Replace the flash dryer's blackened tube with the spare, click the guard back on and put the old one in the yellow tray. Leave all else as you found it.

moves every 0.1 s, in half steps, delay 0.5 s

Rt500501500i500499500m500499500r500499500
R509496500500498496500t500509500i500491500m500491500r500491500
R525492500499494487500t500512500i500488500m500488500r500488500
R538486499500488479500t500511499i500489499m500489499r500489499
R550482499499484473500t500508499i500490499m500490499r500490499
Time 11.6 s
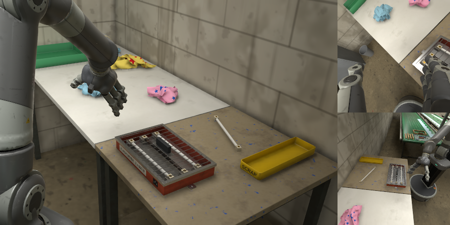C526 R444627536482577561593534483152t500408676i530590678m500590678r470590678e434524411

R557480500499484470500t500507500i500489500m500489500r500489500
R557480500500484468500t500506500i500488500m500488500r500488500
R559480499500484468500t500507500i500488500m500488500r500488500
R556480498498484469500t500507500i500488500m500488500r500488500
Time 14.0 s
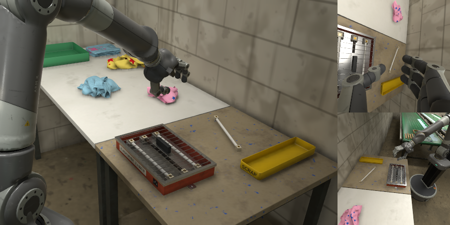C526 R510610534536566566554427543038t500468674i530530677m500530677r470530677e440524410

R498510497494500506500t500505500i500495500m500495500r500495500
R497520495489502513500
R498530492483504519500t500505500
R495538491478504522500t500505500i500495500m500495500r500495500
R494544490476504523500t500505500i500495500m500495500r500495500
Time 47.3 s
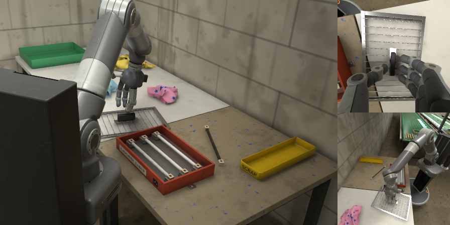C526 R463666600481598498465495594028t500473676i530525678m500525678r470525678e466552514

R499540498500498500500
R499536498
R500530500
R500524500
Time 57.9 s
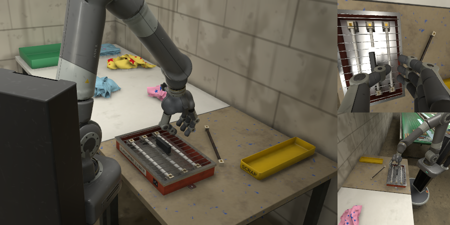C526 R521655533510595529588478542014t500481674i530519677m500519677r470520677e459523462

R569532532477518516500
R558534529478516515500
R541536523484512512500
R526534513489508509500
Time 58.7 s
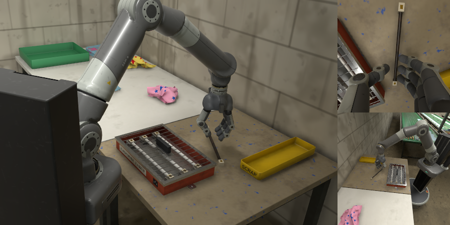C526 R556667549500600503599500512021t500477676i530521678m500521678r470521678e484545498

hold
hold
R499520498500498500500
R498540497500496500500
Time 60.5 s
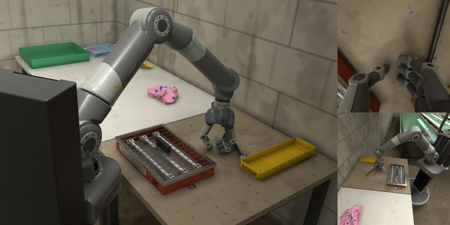C526 R558682550498600500599502511020t500477676i530520677m500520677r470520677e492557505

R501468502
R515458506i500500499m500499500r500500499
R529464511i500499499m500498499r500499499
R554484522
R573496532i500499500
R578508532
R569516528
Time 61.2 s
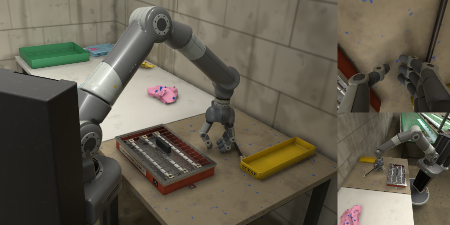C526 R558679550498600500599502511023t500477676i530523679m500523679r470523679e491555505

R543528519
R519534510
R506532503
R502526499
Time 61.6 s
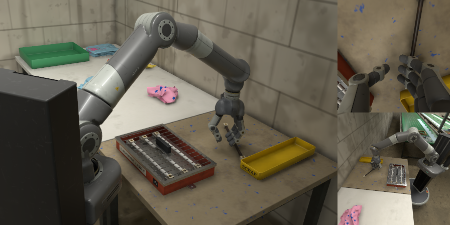C526 R569674555497600500599503511022t500477676i530522678m500522678r470522678e497562506

R499514498
R497510499i500501500
hold
hold
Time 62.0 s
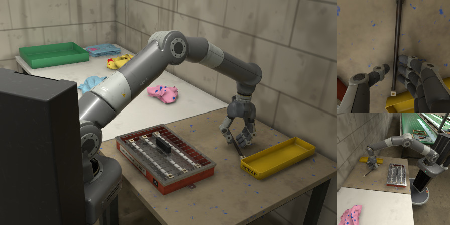C526 R579680559497600499599503511021t500477676i530521678m500522678r470522678e505574509

hold
Rt500504500i500496500m500496500r500496500
R497508502
Rt500504500
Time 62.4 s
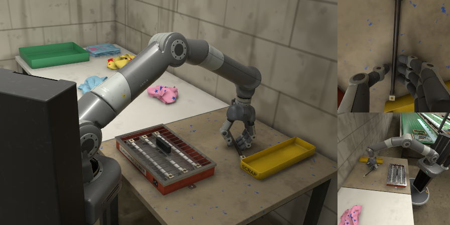C526 R580682559498600500599502511020t500477676i530520678m500520678r470521678e505575509

Rt500504500i500496500m500496500r500496500
Rt500504500i500496500m500496500
Rt500504500r500496500
Rt500504500i500496500m500496500r500496500
Rt500499500i500496500m500496500
Rt500501500i500501500m500501500r500501500
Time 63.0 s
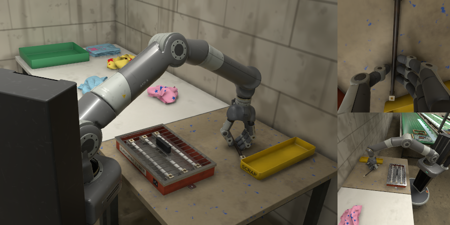C526 R580682559498600500599502511014t500480676i530517678m500517678r470518677e505575510

Rt500509497i500497499m500497499r500497499
R497504499t500518492i500493497m500494497r500493497
R499482498t500524489i500489496m500489496r500489496
R504456495500504500500t500521489i500489495m500489495
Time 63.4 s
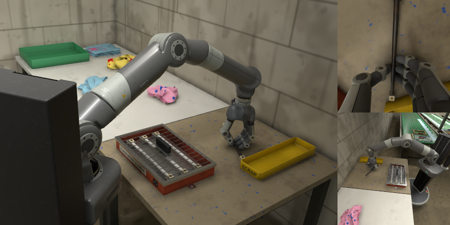C526 R580682559497600500599503511008t500482676i530514678m500514678r470514678e505575509

R517438486500516500500t500520490i500488495m500488495r500488495
R531438473500528500500
R540454468500534500500
R541466467500536500500i500488495
R540478468500536500500
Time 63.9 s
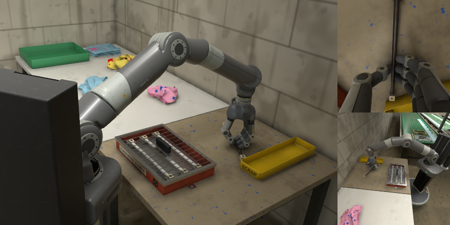C526 R580680559497600500599503511005t500486675i530513678m500513678r470514677e505574509

R540484468500536500500
R540488466500538500500
R540492468500536500500
R540494468499536498500
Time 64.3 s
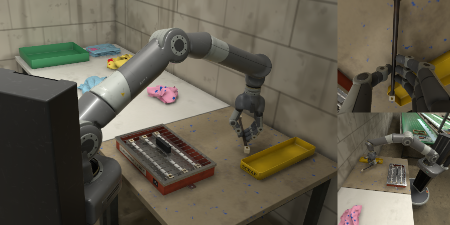C526 R587668553498600501599502489004t500486675i530513678m500513677r470513677e506571506

R540496468499536498500
R539498467500536500500
R541500467500536500500
R540506468499534498500
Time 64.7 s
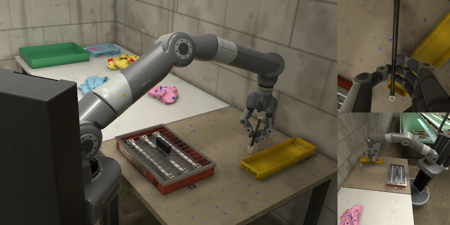C526 R596664546498600501592503461004t500486675i530513678m500513677r470513677e510573504

R534510471501532497500
R528514477502526499500
R521514484500518500500
R509512492
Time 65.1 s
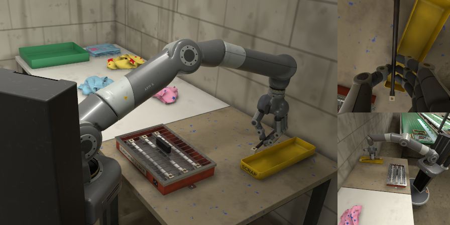C526 R605664539498600501577502437004t500486675i530513678m500513677r470513677e515578501

hold
hold
R504518500502504499500
R510538501502508499500
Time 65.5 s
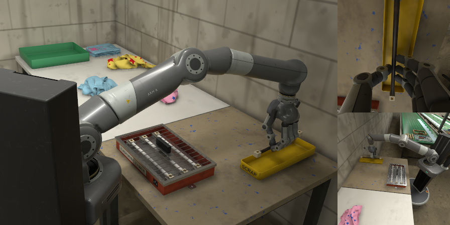C526 R612666533499600502561502421004t500486675i530513678m500513677r470513677e520584498

R507544501
R503538501
R500532500
R500526500
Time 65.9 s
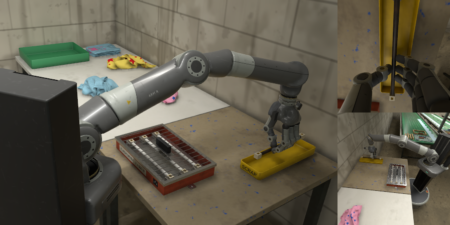C526 R613667532499600501560502420004t500486675i530513678m500513677r470513677e521585498

R500520500
R498516501
R498510501
hold
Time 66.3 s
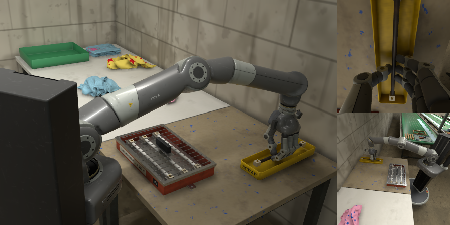C526 R614677532499600502557502418004t500486675i530513678m500513677r470513677e523590498

hold
Rt500514493i500490496m500490496r500491496
Rt500505498i500497499m500497499r500497499
R500498500t500499500i500501500m500501500r500501500
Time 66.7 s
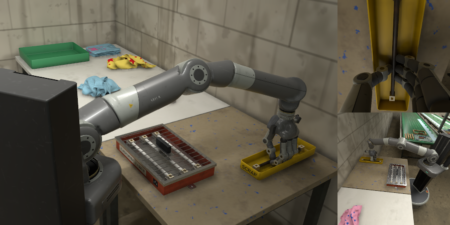C526 R614681533499600502557502418004t500486675i530513678m500513677r470513677e523592498

Rt500498500i500502500m500502500r500502500
Rt500497500i500504500m500504500r500504500
hold
R502496499t500498500i500503500
R502488499i500503500
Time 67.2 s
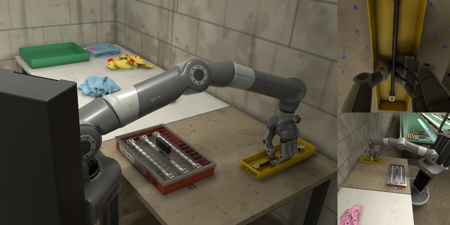C526 R614681532500600502557502418005t500485675i530513678m500513677r470513677e523592498

R500474500i500502500
R498460501t500499500m500501500r500501500
R498450501t500498500i500501500
R500448500m500502500r500501500
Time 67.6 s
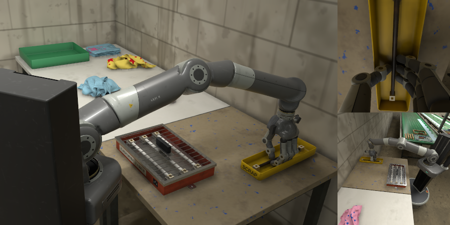C526 R614681532500600502557502418011t500482675i530516678m500517678r470517677e523592498

R500462500
R500474500t500498500r500501500
hold
R500496500
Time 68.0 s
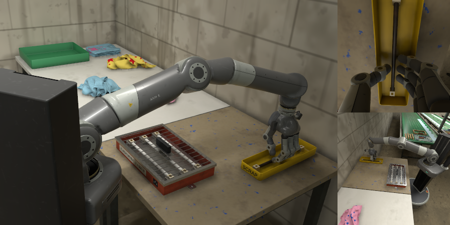C526 R614676532500600502557502418014t500481675i530519678m500518678r470518678e523590498

hold
hold
R497474499502500495500t500495500i500506500m500505500r500506500
R497448499505500488500t500486500i500514500m500514500r500514500
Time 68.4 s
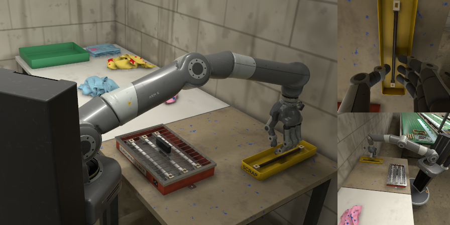C526 R614667532500600502557502418017t500479675i530519678m500520678r470519678e522587497

R495438498511500480500t500479500i500522500m500521500r500521500
R496446498513500474500t500474500i500526500m500526500r500526500
R496450498515502471500t500472500i500527500m500527500r500527500
R495454498516500468500
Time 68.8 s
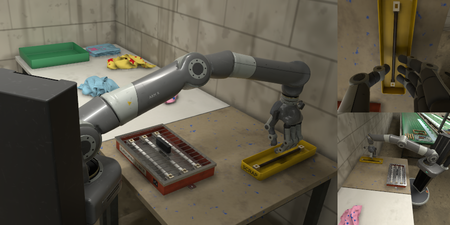C526 R614666532500600502557502418019t500478675i530519678m500520678r470520678e521584497

R494458497516500468500t500487500m500511500r500511500
R496462498518500467500
R497468499518500467500
R497470499516500468500
